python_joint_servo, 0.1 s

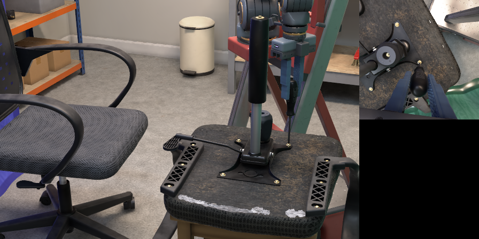R joints -72 15 114 0 50 -30, 254 477 804, 0 1 -100, -98 -21 -1, 33. Torso joints 435. Camera 1140 1846 1443, -34 -85 -41, -93 38 -2
arm.servo_j([-1.255, 0.259, 1.997, -0.001, 0.871, -0.527])
arm.gripper.move(0.033)
torso.move(0.435)

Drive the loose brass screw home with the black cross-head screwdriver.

arm.servo_j([-1.255, 0.260, 2.001, 0.002, 0.867, -0.015])
arm.gripper.move(0.023)
